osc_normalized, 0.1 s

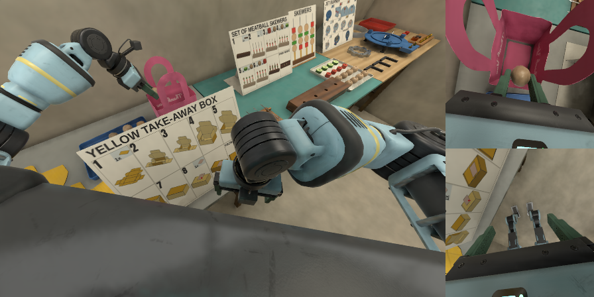R 292 -21 160, 0 0 -100, 0 -100 0, 110. L 624 358 175, 31 -34 -89, -73 -68 1, 36. Base. Camera 170 11 532, 55 9 -83, 16 -99 0

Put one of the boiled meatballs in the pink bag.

[0.000, 0.000, 0.000, 0.000, 0.000, 0.000, -1.00, 0.038, -0.040, -0.130, 0.018, 0.021, -0.002, 0.40, 0.000, 0.000, 0.000]
